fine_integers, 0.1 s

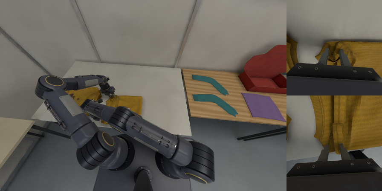R 285 351 43, 0 -12 -99, -1 -99 12, 32. L 508 350 43, 1 -12 -99, 0 -99 12, 32. Base. Head 6 56. Camera 44 11 795, 55 5 -83, 10 -100 0
28517,35121,4331,30216,-178,32,3235,50776,35009,4259,30182,-45,90,3229,0,0,0,991,9787

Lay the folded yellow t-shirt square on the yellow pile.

28510,35275,5785,30321,-176,-5,5235,50814,35226,5761,30379,-52,28,5229,6,5,1,996,9788
